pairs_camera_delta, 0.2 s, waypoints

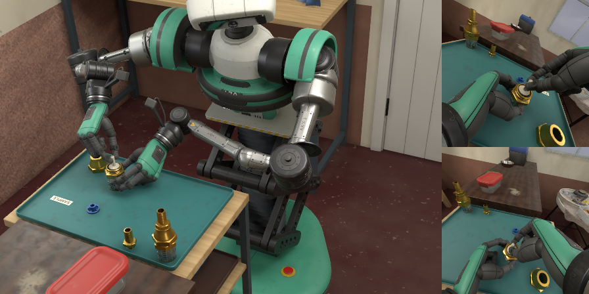R -274 25 1608, 43 86 27, -58 49 -65, 0, tips 15 36 124, 16 56 126, 6 43 71, -10 40 64, -21 39 58. L -264 77 1644, -83 49 25, -9 -57 82, 33, tips 15 -24 124, 24 -71 125, 6 -72 125, -10 -43 56, -22 -42 51. Base. Camera 1019, -6 -82 -57

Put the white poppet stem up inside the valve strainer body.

R: position x=+0 y=+8 z=+5 rotation rx=+0.0 ry=+0.0 rz=+0.1 grip=+1 thumb thumb_x=+0 thumb_y=+4 thumb_z=-1 index index_x=+0 index_y=-4 index_z=-1 middle middle_x=+0 middle_y=+0 middle_z=+0 ring ring_x=+0 ring_y=+0 ring_z=+0 little little_x=+0 little_y=+0 little_z=+0 | L: position x=+0 y=+0 z=+0 rotation rx=-0.1 ry=+0.0 rz=+0.0 grip=-15 thumb thumb_x=+1 thumb_y=-19 thumb_z=-5 index index_x=-1 index_y=+8 index_z=-2 middle middle_x=+0 middle_y=+7 middle_z=-2 ring ring_x=-1 ring_y=+0 ring_z=-1 little little_x=+0 little_y=+0 little_z=+0 | base forward=+0 left=+0 turn_left=+0.0
